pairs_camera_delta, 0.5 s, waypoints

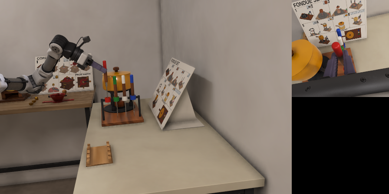R -193 -125 1247, 84 48 27, 16 24 -96, 14. Base. Camera 445, -6 -97 -25

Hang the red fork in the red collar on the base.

position x=+3 y=+61 z=+15 rotation rx=+0.0 ry=+0.0 rz=+0.1 grip=-7
